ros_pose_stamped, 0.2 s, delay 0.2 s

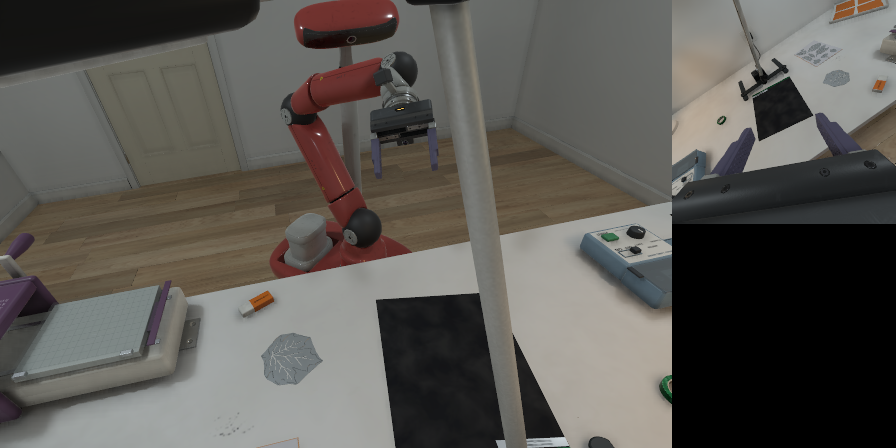R 276 -191 193, 44 -75 -49, -90 -41 -17, 85. Camera 502 -702 475, -49 65 -58, 83 56 -8
pose: {position: {x: 0.2761, y: -0.1912, z: 0.1929}, orientation: {x: 0.701, y: -0.505, z: 0.459, w: 0.207}}
gripper: {position: 0.0850}

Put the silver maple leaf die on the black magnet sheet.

pose: {position: {x: 0.2546, y: -0.2832, z: 0.1842}, orientation: {x: 0.663, y: -0.593, z: 0.448, w: 0.092}}
gripper: {position: 0.0690}
